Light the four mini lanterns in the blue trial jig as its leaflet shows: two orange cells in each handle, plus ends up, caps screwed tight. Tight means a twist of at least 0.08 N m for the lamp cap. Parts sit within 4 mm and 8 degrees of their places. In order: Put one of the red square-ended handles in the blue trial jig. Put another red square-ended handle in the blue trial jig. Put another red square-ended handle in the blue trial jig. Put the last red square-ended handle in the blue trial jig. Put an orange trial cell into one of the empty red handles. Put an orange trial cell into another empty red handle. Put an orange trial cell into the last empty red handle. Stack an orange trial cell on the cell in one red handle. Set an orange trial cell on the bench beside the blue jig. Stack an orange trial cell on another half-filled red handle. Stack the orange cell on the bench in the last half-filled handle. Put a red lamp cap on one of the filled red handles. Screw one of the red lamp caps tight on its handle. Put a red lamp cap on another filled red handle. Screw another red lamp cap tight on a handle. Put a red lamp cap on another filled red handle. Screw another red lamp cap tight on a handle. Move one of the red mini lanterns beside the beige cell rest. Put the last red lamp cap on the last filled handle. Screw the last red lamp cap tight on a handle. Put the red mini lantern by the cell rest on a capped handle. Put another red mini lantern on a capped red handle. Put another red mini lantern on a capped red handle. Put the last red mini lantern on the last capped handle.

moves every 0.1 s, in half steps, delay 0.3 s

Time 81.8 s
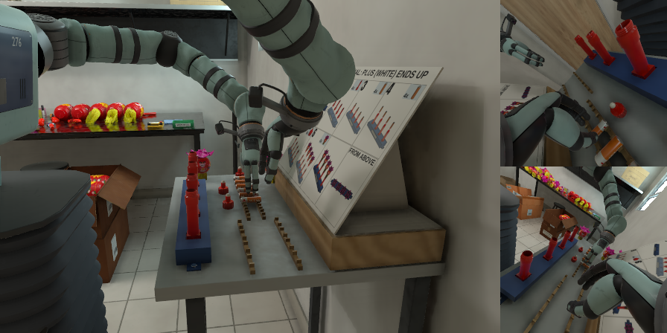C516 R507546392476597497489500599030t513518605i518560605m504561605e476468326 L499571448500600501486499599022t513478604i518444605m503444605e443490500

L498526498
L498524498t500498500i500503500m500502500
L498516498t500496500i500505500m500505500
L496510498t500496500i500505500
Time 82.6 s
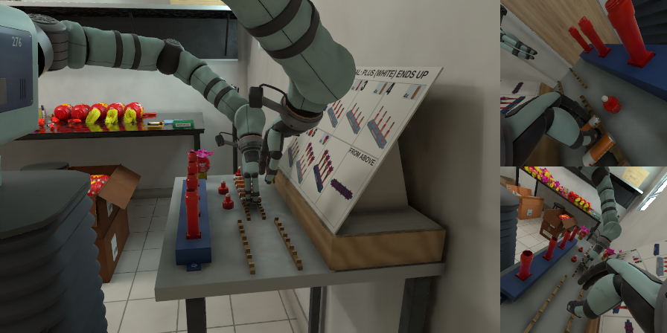C516 R507546392476597497489500599030t513518605i518560605m504561605e476468326 L499579447500600500485500599014t513475604i518448606m503448605e444495498

Lt500497499i500503498m500501499
hold
L498496500
L498484500
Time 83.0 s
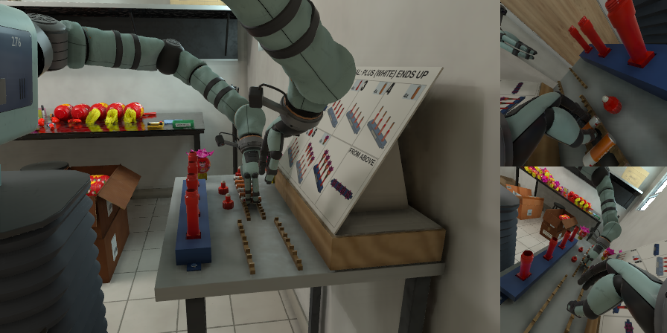C516 R507546391476597497489500599030t513518605i518560605m504561605e476468326 L500579447500600500485499599011t513474605i518450606m503450606e444495498

L496472500496498500500
L494462499486490499500
L492456499474478500500
L488454499458464500500
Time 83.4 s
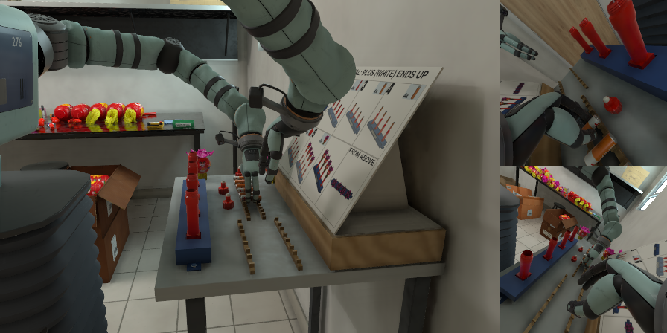C516 R507546392476597497489500599030t513518605i518560605m504561605e476468326 L500577447500600500485500599011t513474604i518450605m503450605e444495498

L484456499448454501500
L480456500444446503500
L474454500443442507500
L468454501443444513500
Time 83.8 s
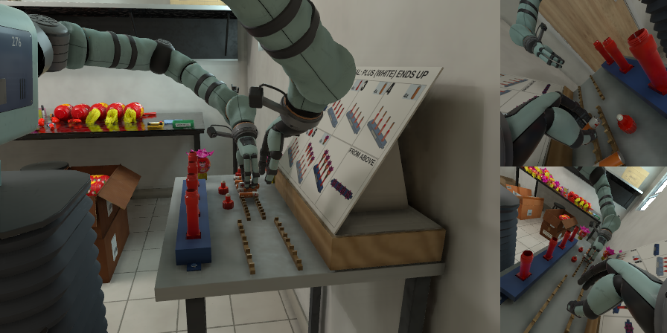C516 R507546391476597497489500599030t513518605i518560605m504561605e476468326 L498568446503597476465523591011t513474604i518451605m503450605e436495506

L464454501442444515500
L460454502444446517500
L456454502444450519500
L454458500442452519500
